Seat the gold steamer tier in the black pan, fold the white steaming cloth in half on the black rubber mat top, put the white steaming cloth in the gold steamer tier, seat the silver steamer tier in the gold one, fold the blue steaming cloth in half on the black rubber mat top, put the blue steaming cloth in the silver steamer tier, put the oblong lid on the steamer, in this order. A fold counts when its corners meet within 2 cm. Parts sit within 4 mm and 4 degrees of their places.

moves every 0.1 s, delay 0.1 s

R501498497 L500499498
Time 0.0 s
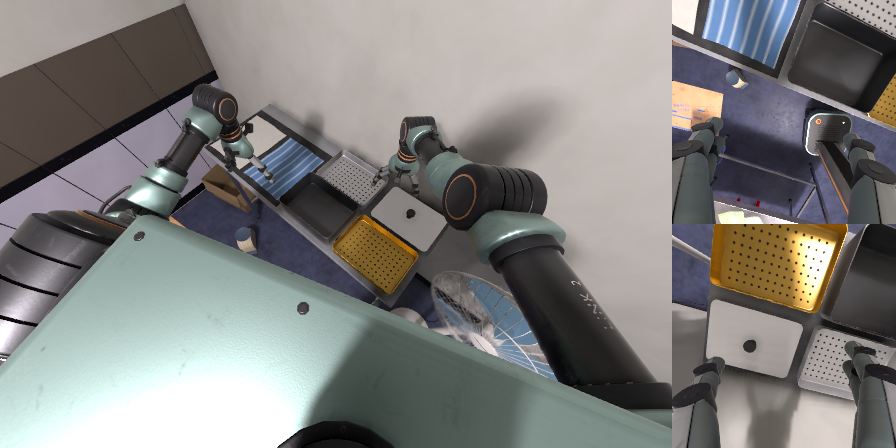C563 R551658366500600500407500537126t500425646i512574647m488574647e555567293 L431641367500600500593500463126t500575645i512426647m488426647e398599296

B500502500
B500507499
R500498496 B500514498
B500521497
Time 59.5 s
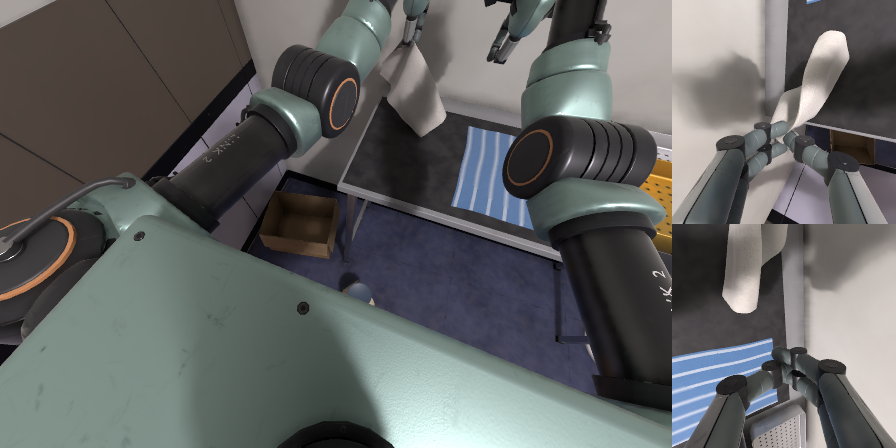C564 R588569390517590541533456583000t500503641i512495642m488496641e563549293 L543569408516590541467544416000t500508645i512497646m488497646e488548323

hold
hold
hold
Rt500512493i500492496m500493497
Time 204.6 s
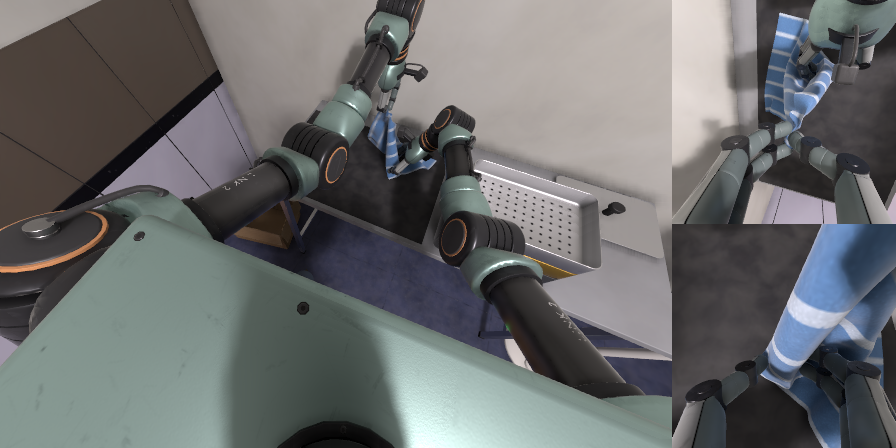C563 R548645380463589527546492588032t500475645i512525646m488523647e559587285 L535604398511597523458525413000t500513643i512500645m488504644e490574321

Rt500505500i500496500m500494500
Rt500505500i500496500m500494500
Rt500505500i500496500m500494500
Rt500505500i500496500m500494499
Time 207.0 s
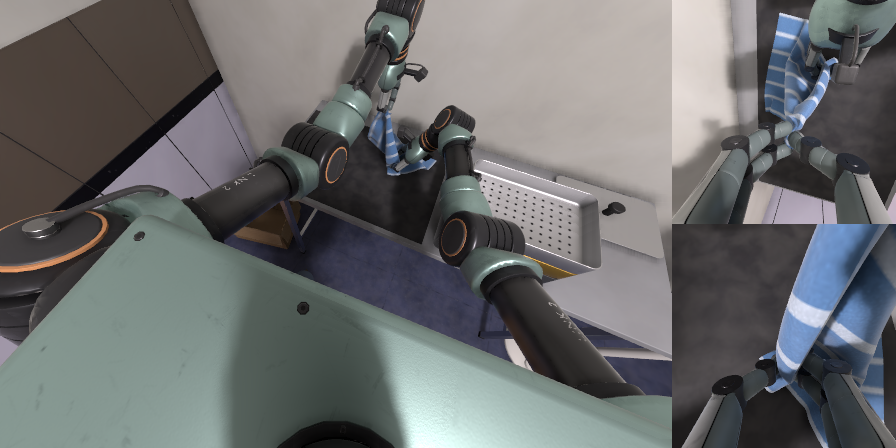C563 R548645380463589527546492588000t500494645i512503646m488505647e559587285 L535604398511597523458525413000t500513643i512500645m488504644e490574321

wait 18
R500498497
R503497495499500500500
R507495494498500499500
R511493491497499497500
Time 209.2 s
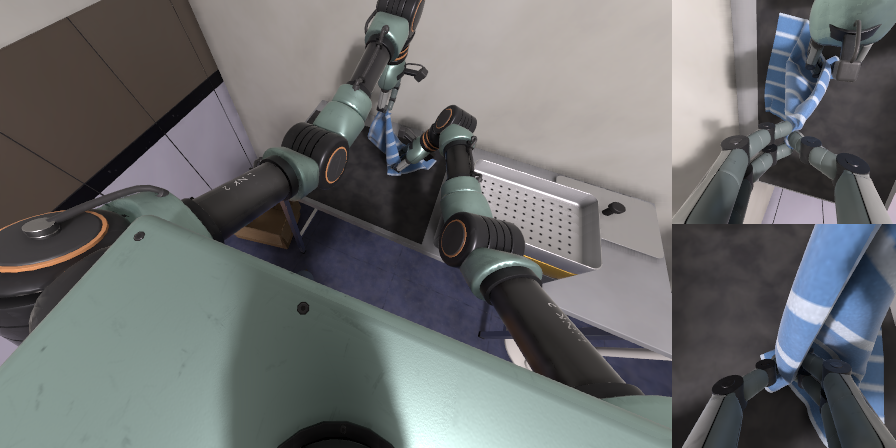C563 R550644379463589526546493588000t500494645i512503646m488505647e560588284 L535604398511597523458525413000t500513643i512500645m488504644e490574321

R513491489497499497500
R511492490497499498500
R508494492498499498500
hold
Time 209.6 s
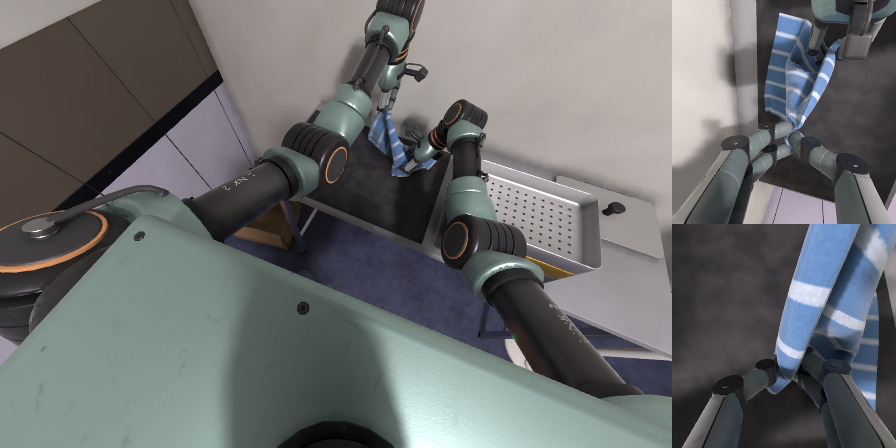C563 R555641375466592522545495589000t500494645i512503646m488505647e561589284 L535604398511597523458525413000t500513643i512501645m488504644e490574321

R501499497
hold
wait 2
R502497497499500499500 L499501497499500500500
R505495494498500498500 L498505494498500501500
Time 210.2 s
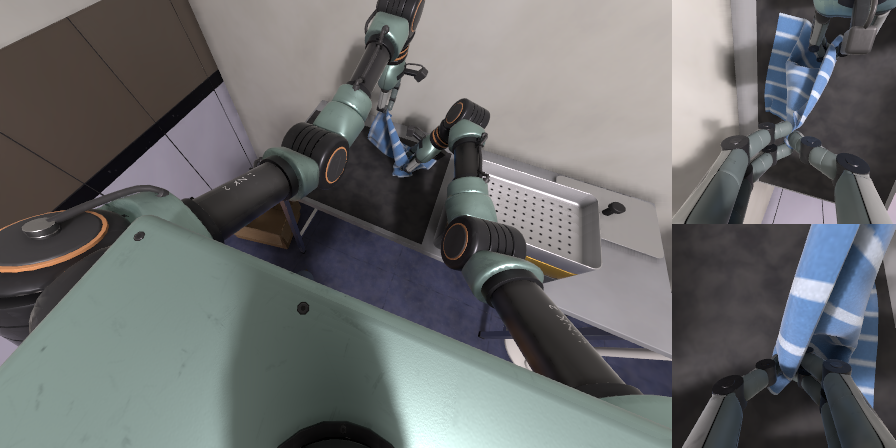C563 R556641375467592521545496589000t500494645i512503646m488505647e561589284 L535604398511597522458524413000t500513643i512501645m488504644e490574321

R509492491496500496500 L496511490496500502500
R512489488495500495500 L495515486495500502500
R515487487494499494500 L494519483494500503500
R516488486493499493500 L493520482493500503500
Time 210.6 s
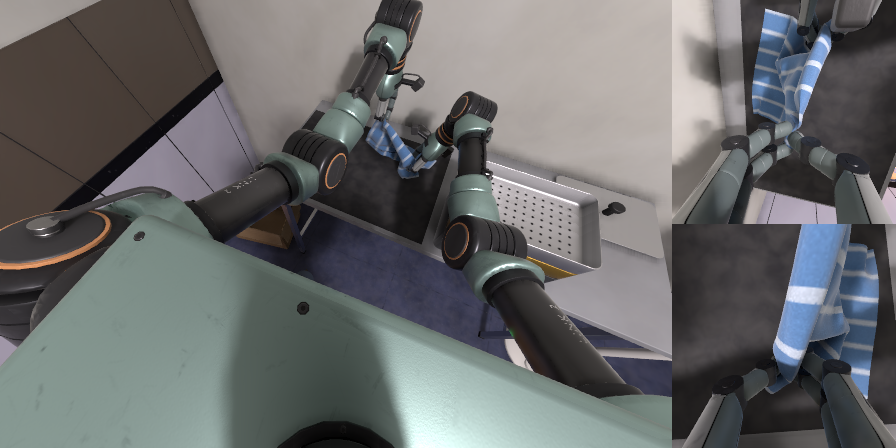C563 R561637370474595514544499590000t500495645i512503646m488505647e561589284 L533611393507599515457517411000t500513643i512501645m488504644e490578319

R516487486493499493500 L493521483493500503500
R516489486494499494500 L493521483493500503500
R516490487494499494500 L494521483493500504500
R515491487493500495500 L494521483494500504500
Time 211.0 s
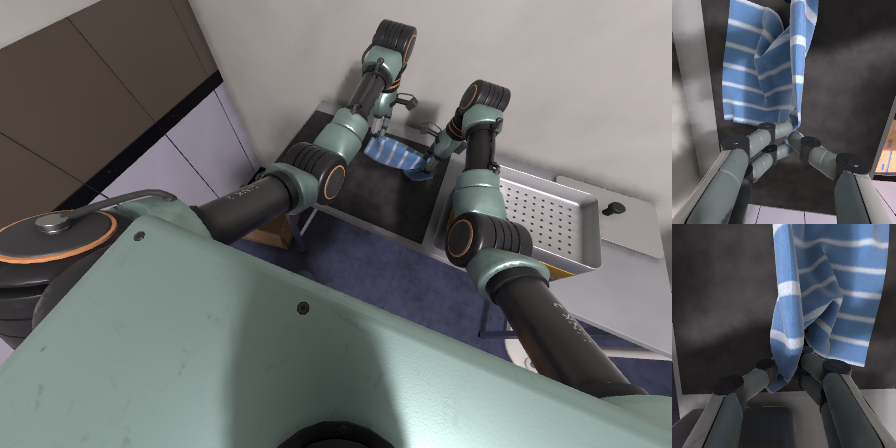C563 R569633365483598504543503590000t500495645i512503646m488504647e563587284 L530621386502600504457505410000t500512643i512501645m488504644e489583317

R514492488494500495500 L494520485494500503500
R513494489494500496500 L494518486494500502500
R510495492496500497500 L494512490496500502500
R508496494497500497500 L494507494498500502500
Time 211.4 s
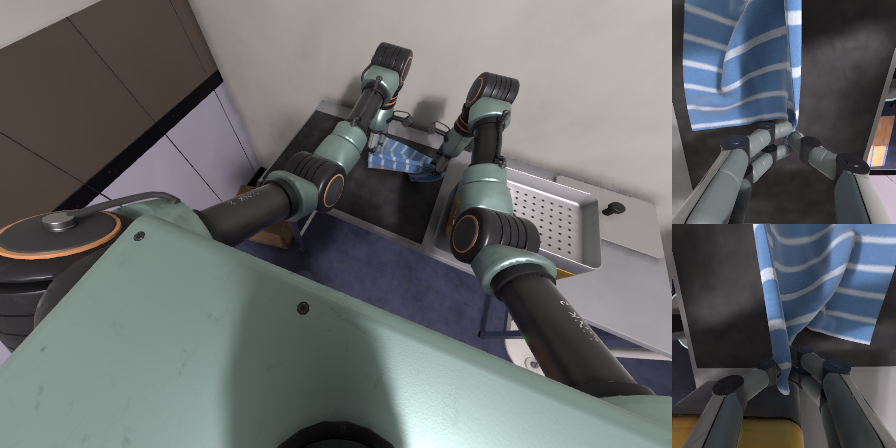C563 R574630361489599496543508590000t500495645i512503646m488504647e564585285 L529629380499600496456496410000t500512643i512500645m488504644e489586315

L495503497
R504498497
hold
hold
R504495498 L496496501499500501500
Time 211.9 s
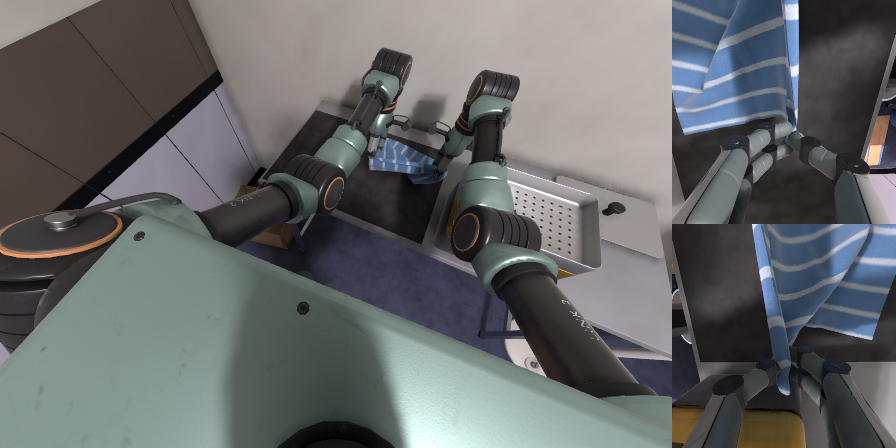C563 R574630360490599495543509590000t500495645i512503646m488504647e564585286 L529630379498600495457495410000t500512643i512500645m488504644e489587314

R504490498 L497491500498500502500
R503484499501500500500 L498485500498499503500
R502481499 L500481500497500503500
R502482499 L500483499497500502500
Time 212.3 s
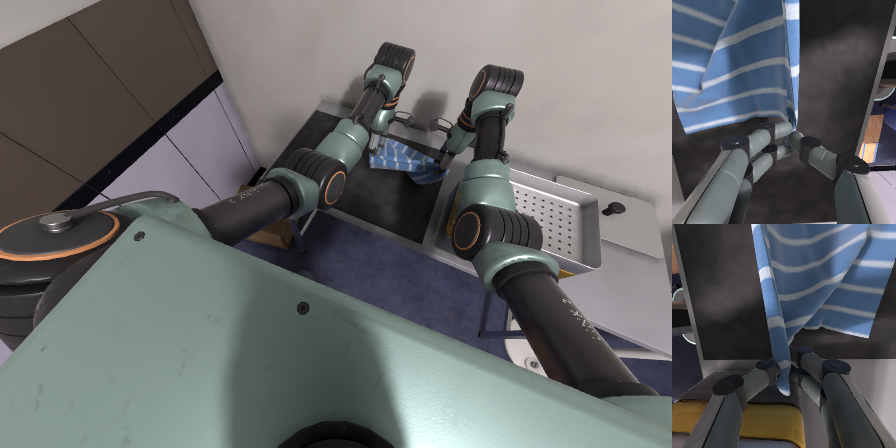C563 R574626360490599495542509590000t500495645i512503646m488504647e564583286 L529626378496600492458491410000t500512643i512500645m488504644e490581317

R502487499 L499487499498500502500
R501493499 L498493499
hold
hold
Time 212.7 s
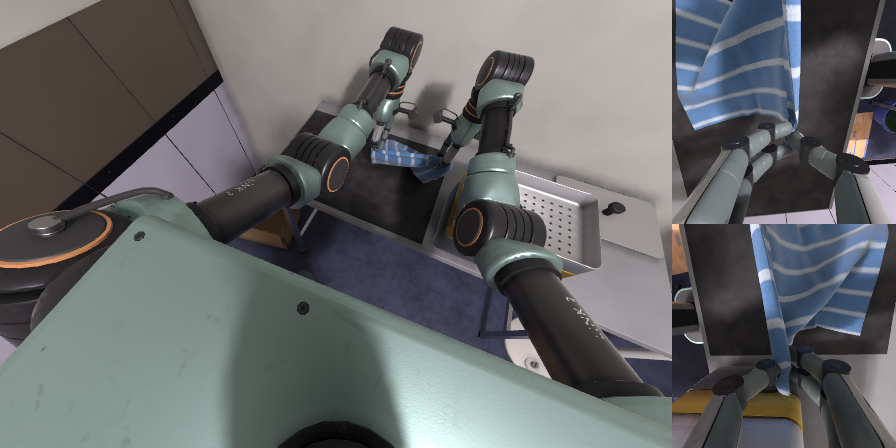C563 R574621360490599495542508590000t500495645i512503646m488504647e564582287 L530622378494599489458487410000t500512643i512501645m488504644e491578318

hold
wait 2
R502495501502499499500 L499495502502499499500
R503490506504499497500 L501490506505499498500
R503484512506498494500 L504483511509498496500
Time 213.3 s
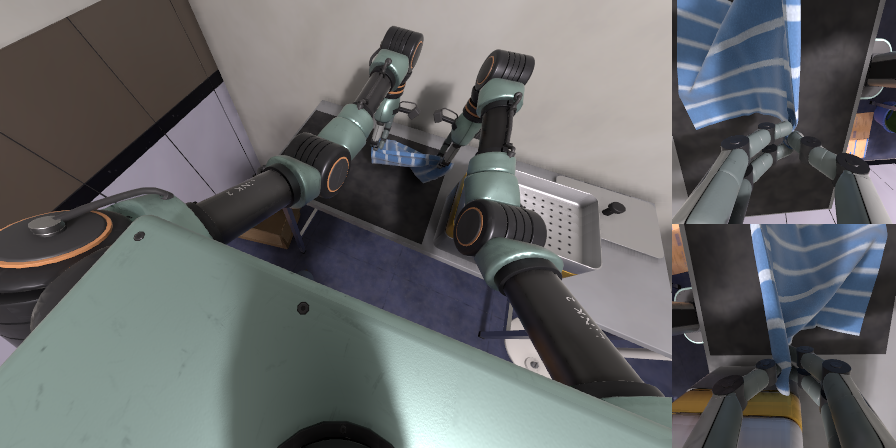C563 R575620361491600497542506591000t500495645i512503646m488504647e564581287 L530621379495599491458490410000t500512643i512501645m488504644e491578318

R503478516508497493500 L507477515512497495500
R504473520510497492500 L508473517513497494500
R505472521511498492500 L509471519514497494500
R505469522512498493500 L509468520514498494500
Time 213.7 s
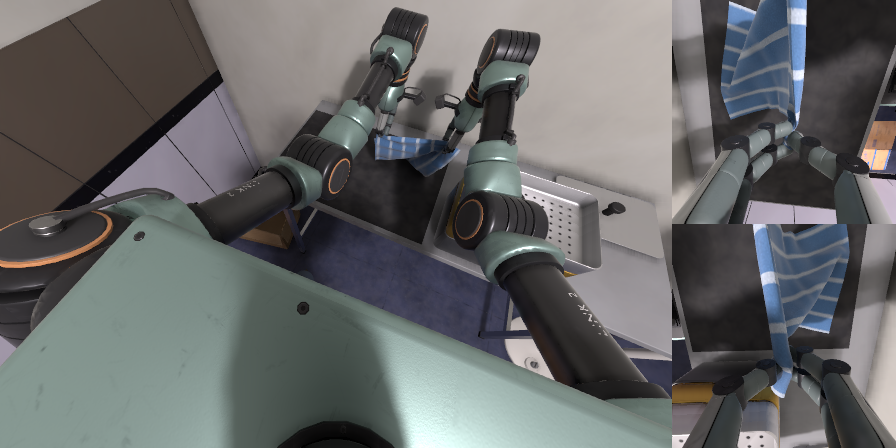C563 R577611370502600509538491592000t500495645i512503646m488504647e562576290 L534611387503600508462509408000t500512643i512501645m488504644e492577318

R506468521512499494500 L509467520513499495500
R508466522513500494500 L509466522513500495500
R508467521512500495500 L508466522512500495500
R507468521512500496500 L507467521512500495500
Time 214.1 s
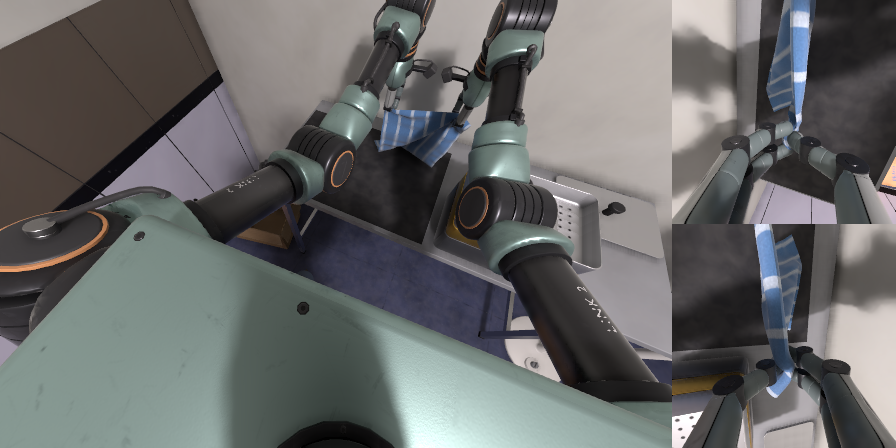C563 R580597380511596527535471589000t500495645i512503646m488504647e562570292 L538597397510596527465529411000t500512643i512501645m488504644e493572320

R508468522513500495500 L508469522512500495500
R509471522512500495500 L508472522512500495500
R509473523512500495500 L509473523513500495500
R509476523513500495500 L509476523512500495500
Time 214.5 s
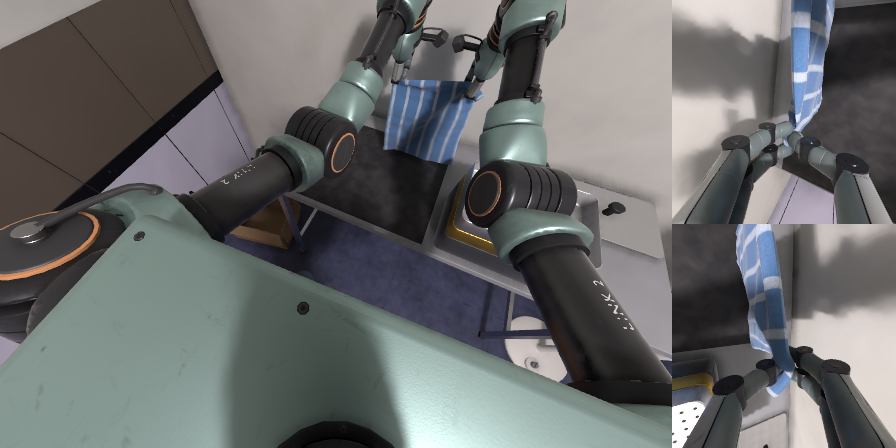C563 R584584391518588543533453582000t500495645i512503646m488504647e563563294 L542584408517588544468547418000t500512643i512501645m488505644e493565322

R509480521512499495500 L508479522511500495500
R507489516508499497500 L506489516509500497500
R504500509505500499500 L504500508505500498500
R501511501501500500500 L501511501500500500500
